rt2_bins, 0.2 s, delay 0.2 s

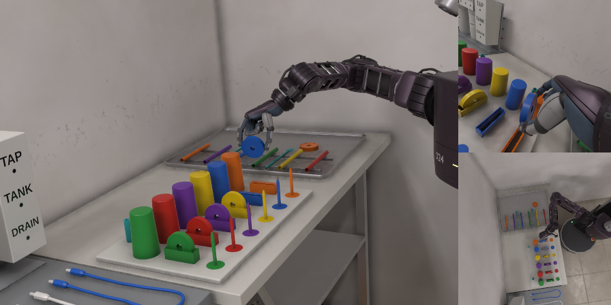R 461 -312 139, 29 26 -92, 86 -49 14, 36, tips 13 6 105, 12 72 105, 5 38 53, -8 35 47, -18 35 43. Base. Camera 772 1078 555, -17 -94 -29, -98 20 -9

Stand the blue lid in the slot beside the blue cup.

0 136 144 109 150 125 117 189 128 128 128 128 128 128 128 128 128 128 128 128 128 128 128 128 128 128
